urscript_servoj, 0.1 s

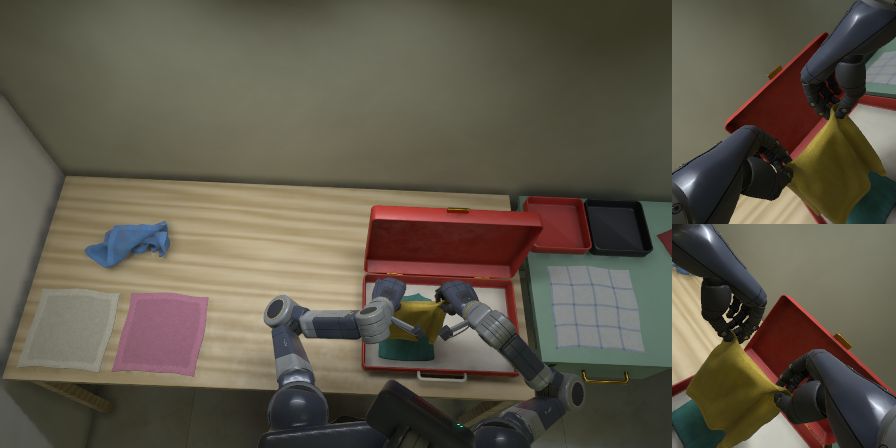R joints 43 68 -55 121 61 -93 33, 443 -104 1090, 9 12 -99, 88 45 13, 2, tips 17 43 122, 22 60 125, 4 59 125, -13 55 121, -28 56 109. L joints 16 67 -54 122 37 -113 58, 425 23 1091, 12 -9 -99, -97 20 -14, 0, tips 17 -44 122, 22 -60 126, 3 -59 125, -12 -53 122, -28 -55 110. Torso joints 586. Base. Camera -80 129 2450, 46 6 -89, 17 -98 3
servoj([0.7519, 1.1873, -0.9553, 2.1148, 1.0607, -1.6159, 0.5794]) # right
rq_move(251) # right
set_thumb([0.017, 0.043, 0.122]) # right
set_index([0.022, 0.060, 0.125]) # right
set_middle([0.004, 0.059, 0.125]) # right
set_ring([-0.013, 0.055, 0.121]) # right
set_little([-0.028, 0.056, 0.109]) # right
servoj([0.2823, 1.1618, -0.9345, 2.1305, 0.6453, -1.9698, 1.0072]) # left
rq_move(254) # left
set_thumb([0.017, -0.044, 0.122]) # left
set_index([0.022, -0.060, 0.126]) # left
set_middle([0.003, -0.059, 0.125]) # left
set_ring([-0.012, -0.053, 0.122]) # left
set_little([-0.028, -0.055, 0.110]) # left
set_torso([0.586])
set_base([0.000, 0.000, 0.0000])

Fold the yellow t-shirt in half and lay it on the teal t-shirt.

servoj([0.7624, 1.1832, -0.9519, 2.1181, 1.0659, -1.6157, 0.5720]) # right
rq_move(255) # right
set_thumb([0.018, 0.067, 0.110]) # right
set_index([0.020, 0.042, 0.118]) # right
set_middle([0.004, 0.051, 0.122]) # right
set_ring([-0.013, 0.054, 0.121]) # right
servoj([0.2715, 1.1664, -0.9366, 2.1266, 0.6428, -1.9734, 1.0137]) # left
rq_move(255) # left
set_thumb([0.019, -0.068, 0.110]) # left
set_index([0.020, -0.041, 0.118]) # left
set_middle([0.004, -0.052, 0.121]) # left
set_base([0.000, 0.001, 0.0002])
